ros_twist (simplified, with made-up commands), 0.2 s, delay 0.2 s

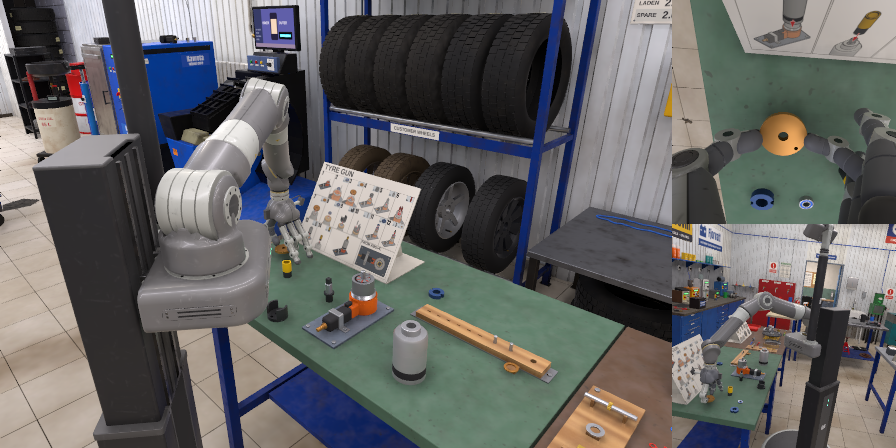R 171 669 35, 0 0 -100, 64 -77 0, 48, tips 0 -37 161, 30 95 176, 0 34 162, -30 105 172. Base. Camera 229 -784 752, 8 91 -40, 100 -9 -2

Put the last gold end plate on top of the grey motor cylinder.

twist: {linear: {x: 0.078, y: -0.123, z: 0.119}, angular: {x: 0.01, y: -0.01, z: 0.87}}
gripper: {position: 0.033}
thumb: {thumb_x: 0.000, thumb_y: 0.000, thumb_z: 0.000}
index: {index_x: 0.000, index_y: 0.000, index_z: 0.000}
middle: {middle_x: 0.000, middle_y: 0.000, middle_z: 0.000}
ring: {ring_x: 0.000, ring_y: 0.000, ring_z: 0.000}
cmd_vel: {linear: {x: 0.000, y: 0.000}, angular: {z: 0.00}}
